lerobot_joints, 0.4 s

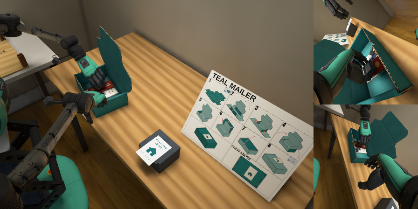R joints -30 98 34 136 98 -41 -10, 385 -164 150, 5 7 -100, 54 84 9, 62, tips 15 8 125, 21 86 126, 4 86 125, -12 86 122, -28 88 109. L joints 67 60 -72 116 82 -47 -43, 473 105 59, 33 0 -95, -5 100 -2, 37, tips 15 -21 124, 21 -73 125, 4 -73 125, -13 -67 121, -28 -69 109. Torso joints 231. Base. Camera 299 -819 848, 34 60 -73, 87 -49 0
{"right_j1.pos": -30.2, "right_j2.pos": 98.2, "right_j3.pos": 34.1, "right_j4.pos": 136.3, "right_j5.pos": 97.7, "right_j6.pos": -40.7, "right_j7.pos": -9.5, "right_grip.pos": 65, "right_thumb_x.pos": 15.4, "right_thumb_y.pos": 8.1, "right_thumb_z.pos": 124.6, "right_index_x.pos": 20.9, "right_index_y.pos": 85.6, "right_index_z.pos": 125.9, "right_middle_x.pos": 3.9, "right_middle_y.pos": 85.6, "right_middle_z.pos": 125.2, "right_ring_x.pos": -12.3, "right_ring_y.pos": 86.2, "right_ring_z.pos": 121.9, "right_little_x.pos": -27.8, "right_little_y.pos": 87.8, "right_little_z.pos": 109.1, "left_j1.pos": 66.9, "left_j2.pos": 59.6, "left_j3.pos": -72.3, "left_j4.pos": 115.5, "left_j5.pos": 81.7, "left_j6.pos": -46.8, "left_j7.pos": -43.5, "left_grip.pos": 39, "left_thumb_x.pos": 14.7, "left_thumb_y.pos": -20.7, "left_thumb_z.pos": 124.2, "left_index_x.pos": 21.0, "left_index_y.pos": -72.8, "left_index_z.pos": 125.4, "left_middle_x.pos": 4.4, "left_middle_y.pos": -72.6, "left_middle_z.pos": 125.3, "left_ring_x.pos": -12.6, "left_ring_y.pos": -67.5, "left_ring_z.pos": 121.4, "left_little_x.pos": -27.6, "left_little_y.pos": -69.1, "left_little_z.pos": 109.2, "t1.pos": 230.9, "forward.pos": 0.0, "left.pos": 0.0, "turn_left.pos": 0.0}

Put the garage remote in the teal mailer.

{"right_j1.pos": -30.2, "right_j2.pos": 98.1, "right_j3.pos": 34.1, "right_j4.pos": 136.3, "right_j5.pos": 97.7, "right_j6.pos": -40.7, "right_j7.pos": -9.6, "right_grip.pos": 65, "right_thumb_x.pos": 15.4, "right_thumb_y.pos": 7.5, "right_thumb_z.pos": 124.7, "right_index_x.pos": 20.9, "right_index_y.pos": 85.8, "right_index_z.pos": 125.9, "right_middle_x.pos": 3.9, "right_middle_y.pos": 85.7, "right_middle_z.pos": 125.2, "right_ring_x.pos": -12.2, "right_ring_y.pos": 86.4, "right_ring_z.pos": 121.9, "right_little_x.pos": -27.8, "right_little_y.pos": 87.8, "right_little_z.pos": 109.1, "left_j1.pos": 65.2, "left_j2.pos": 59.0, "left_j3.pos": -73.0, "left_j4.pos": 114.4, "left_j5.pos": 80.5, "left_j6.pos": -45.0, "left_j7.pos": -44.4, "left_grip.pos": 23, "left_thumb_x.pos": 14.9, "left_thumb_y.pos": -33.4, "left_thumb_z.pos": 121.5, "left_index_x.pos": 20.9, "left_index_y.pos": -65.4, "left_index_z.pos": 123.6, "left_middle_x.pos": 4.6, "left_middle_y.pos": -66.7, "left_middle_z.pos": 123.5, "left_ring_x.pos": -12.6, "left_ring_y.pos": -67.6, "left_ring_z.pos": 121.4, "left_little_x.pos": -27.6, "left_little_y.pos": -68.9, "left_little_z.pos": 109.2, "t1.pos": 230.9, "forward.pos": 0.1, "left.pos": 0.1, "turn_left.pos": 0.0}
